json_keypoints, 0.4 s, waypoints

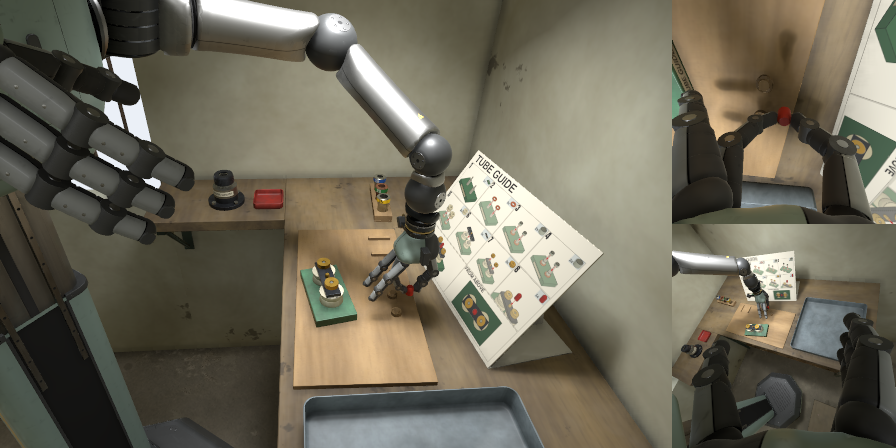R 440 -46 572, 35 71 -61, 82 -55 -17, 126, tips 0 -75 145, 23 74 147, 0 74 147, -23 74 147. L 518 469 64, 1 0 -100, 77 64 0, 12, tips 0 16 145, 23 -92 138, 0 -14 146, -23 -91 138. Base. Camera 707 -227 695, -40 73 -56, 87 49 3
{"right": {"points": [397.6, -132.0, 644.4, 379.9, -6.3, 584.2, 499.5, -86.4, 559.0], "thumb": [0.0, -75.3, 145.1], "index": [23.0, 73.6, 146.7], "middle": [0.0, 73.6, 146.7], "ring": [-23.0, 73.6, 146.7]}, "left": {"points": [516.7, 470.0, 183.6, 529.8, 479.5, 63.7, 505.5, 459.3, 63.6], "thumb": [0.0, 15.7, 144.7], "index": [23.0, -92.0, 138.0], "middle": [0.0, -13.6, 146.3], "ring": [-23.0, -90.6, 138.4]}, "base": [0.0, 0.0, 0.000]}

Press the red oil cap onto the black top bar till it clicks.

{"right": {"points": [396.8, -132.0, 644.6, 379.1, -6.4, 584.4, 498.7, -86.5, 559.3]}, "left": {"points": [465.0, 445.6, 240.5, 472.9, 451.9, 120.5, 457.6, 439.0, 120.5], "thumb": [0.0, 5.3, 141.0], "index": [23.0, -86.7, 141.5], "middle": [0.0, 3.2, 139.4], "ring": [-23.0, -80.0, 144.3]}, "base": [-0.1, -0.1, 0.000]}
